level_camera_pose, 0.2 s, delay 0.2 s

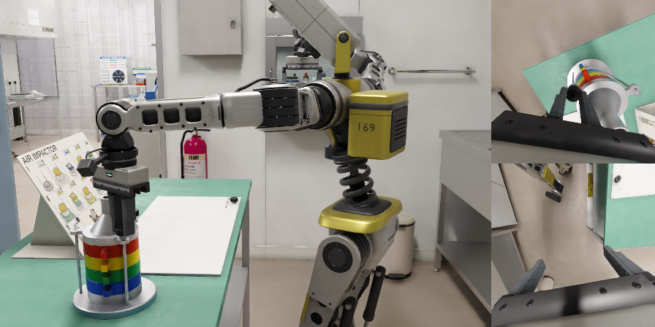R 201 124 1818, 0 100 0, -100 0 -7, 110. L -235 318 907, 0 100 -1, -78 0 63, 24. Base. Camera 496, 0 21 98, 100 1 0
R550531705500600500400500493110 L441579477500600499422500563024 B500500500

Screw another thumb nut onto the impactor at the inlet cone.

R550531704 L441579476501600500501500600014
